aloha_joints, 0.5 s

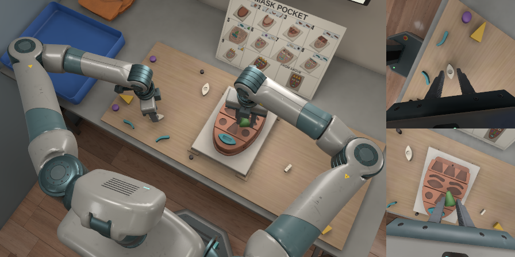R joints 84 21 -83 107 -95 96 73, 544 -34 139, 0 -1 -100, 20 -98 1, 34. L joints 87 60 -105 130 78 -78 21, 449 294 53, 0 0 -100, 78 62 0, 40. Torso joints 695. Base. Camera 66 -211 1264, 30 26 -92, 51 -86 -8
[1.525, 1.045, -1.826, 2.274, 1.353, -1.362, 0.358, 0.31, 1.459, 0.372, -1.454, 1.869, -1.653, 1.678, 1.283, 0.27, 0.695, 0.000, 0.000, 0.000]

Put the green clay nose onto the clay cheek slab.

[1.525, 1.044, -1.826, 2.275, 1.354, -1.362, 0.359, 0.31, 1.430, 0.307, -1.449, 1.909, -1.673, 1.692, 1.901, 0.22, 0.695, 0.000, 0.000, 0.000]
